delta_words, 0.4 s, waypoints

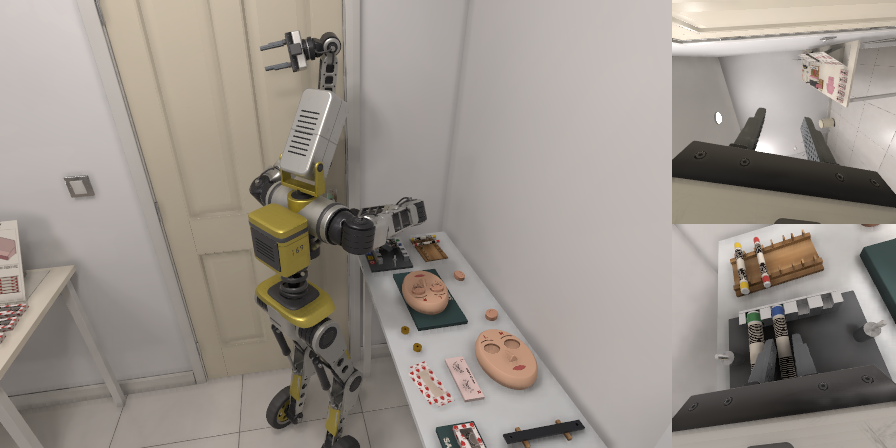R 188 925 1383, 67 74 10, 15 -1 -99, 24. L -225 175 1345, -98 15 -16, 19 94 -28, 50. Base. Camera 960, -2 51 86, 100 3 0

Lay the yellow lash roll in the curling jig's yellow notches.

R right 2 up 40 away 2 tipaway 0 L right 0 open 1 B500500500
